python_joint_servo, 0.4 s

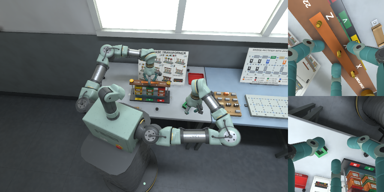R joints 125 74 -99 126 -115 130 89, 332 -359 250, 1 0 -100, -15 99 0, 42, tips 0 -29 146, 25 14 146, -25 14 146. L joints 111 11 -107 84 -91 96 -123, 494 0 193, -9 -4 -100, -94 -32 9, 42, tips 0 28 147, 26 -14 147, -25 -14 146. Torso joints 317. Base. Camera -287 -358 1175, 52 28 -81, 43 -90 -3
right.servo_j([2.176, 1.286, -1.731, 2.207, -2.007, 2.267, 1.557])
right.gripper.move(0.042)
right.move_thumb(0.000, -0.029, 0.146)
right.move_index(0.025, 0.014, 0.146)
right.move_middle(-0.025, 0.014, 0.146)
left.servo_j([1.943, 0.188, -1.869, 1.464, -1.589, 1.674, -2.147])
left.gripper.move(0.042)
left.move_thumb(0.000, 0.028, 0.147)
left.move_index(0.026, -0.014, 0.147)
left.move_middle(-0.025, -0.014, 0.146)
torso.move(0.317)
base.move(0.000, 0.000, 0.000)

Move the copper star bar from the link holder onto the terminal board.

right.servo_j([2.116, 1.241, -1.714, 2.245, -1.966, 2.173, 1.503])
right.move_thumb(0.000, -0.030, 0.146)
left.servo_j([1.988, 0.196, -1.865, 1.441, -1.564, 1.729, -2.140])
left.gripper.move(0.053)
left.move_thumb(0.000, 0.029, 0.146)
left.move_index(0.031, -0.018, 0.150)
left.move_middle(-0.033, -0.019, 0.150)
